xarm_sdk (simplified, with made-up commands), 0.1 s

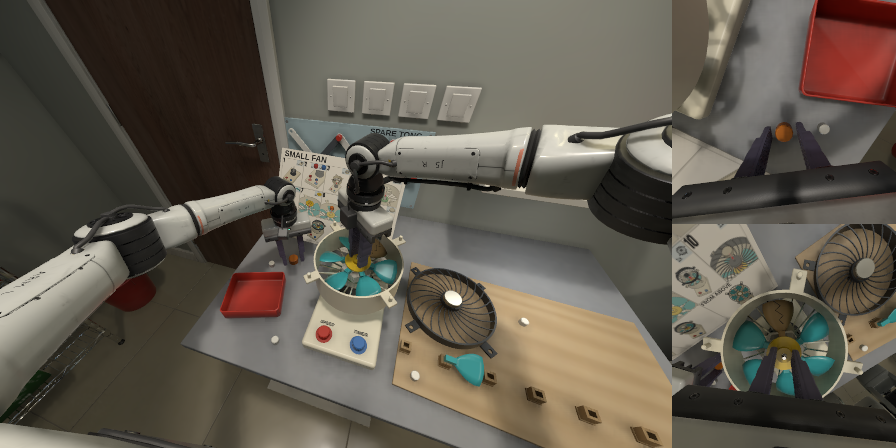R 503 24 160, 0 0 -100, -78 -62 0, 26. L 578 233 15, 0 0 -100, -46 89 0, 44. Base. Head 10 42. Camera 152 15 585, 73 13 -67, 18 -98 0
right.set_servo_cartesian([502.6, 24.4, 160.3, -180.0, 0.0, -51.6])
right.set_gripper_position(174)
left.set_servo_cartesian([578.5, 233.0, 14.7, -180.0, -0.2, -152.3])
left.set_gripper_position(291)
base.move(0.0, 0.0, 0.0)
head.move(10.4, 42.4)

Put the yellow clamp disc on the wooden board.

right.set_servo_cartesian([502.6, 24.4, 163.3, -179.9, 0.0, -51.6])
right.set_gripper_position(2)
left.set_servo_cartesian([578.5, 233.0, 20.7, -180.0, -0.2, -152.3])
head.move(10.5, 42.4)
